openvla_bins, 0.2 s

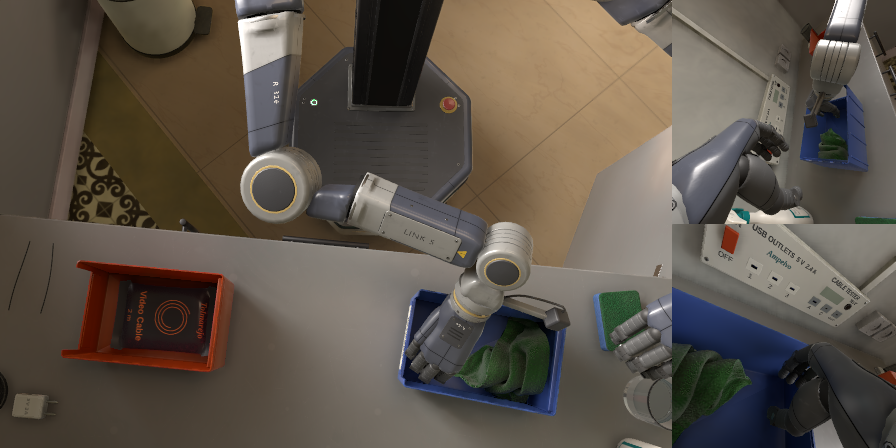R 168 196 969, 0 26 97, -51 83 -22, 40, tips 15 20 124, 21 75 125, 4 74 125, -12 75 122, -27 77 109. L 377 129 768, 0 41 91, 90 -40 18, 50, tips 15 -14 124, 21 -80 125, 4 -79 125, -12 -80 122, -28 -82 109. Camera 1067, 0 -19 -98

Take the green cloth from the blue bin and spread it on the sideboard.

128 128 128 128 128 128 106 128 128 128 128 128 128 128 128 128 128 128 128 128 128 128 128 128 128 128 128 128 133 128 128 128 128 128 128 128 128 128 128 128 128 128 128 128
